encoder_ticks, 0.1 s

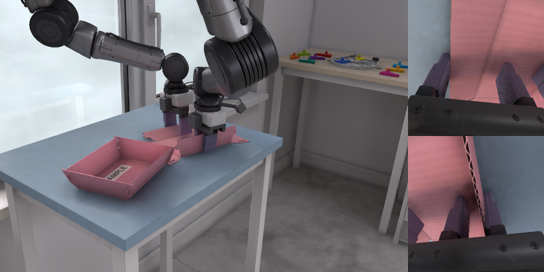R joints 15 21 -56 80 27 -71 62, 371 -124 13, 1 5 -100, -27 -96 -5, 23. L joints 23 4 -57 65 27 -72 32, 406 -3 21, -3 -9 -100, -27 -96 10, 65. Torso joints 569. Camera -434 -693 436, 76 54 -38, 59 -81 3
2224,2289,1410,2964,2356,1242,2759,23,2305,2098,1394,2783,2355,1232,2411,65,569

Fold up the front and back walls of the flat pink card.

2202,2315,1430,2988,2392,1307,2731,23,2296,2123,1416,2834,2445,1246,2376,64,569
